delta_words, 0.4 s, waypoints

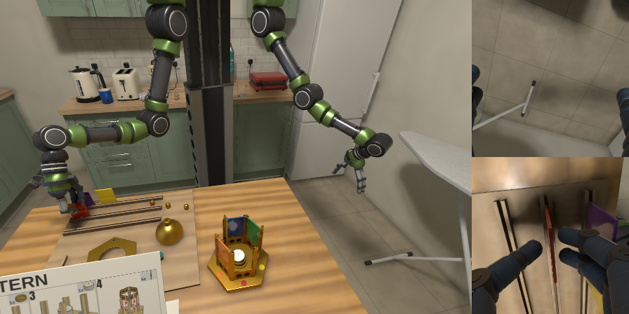R -524 545 533, -2 99 11, -21 -11 97, 15, tips 0 -17 145, 12 16 146, -12 15 147. L 519 644 807, 0 100 0, -45 0 89, 126, tips 0 75 145, 12 -74 147, -12 -74 147. Base. Camera 1484, 1 54 84, 100 -1 0

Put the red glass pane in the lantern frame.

R close 15t500508500i500493500m500490500 L right 0 B500500500
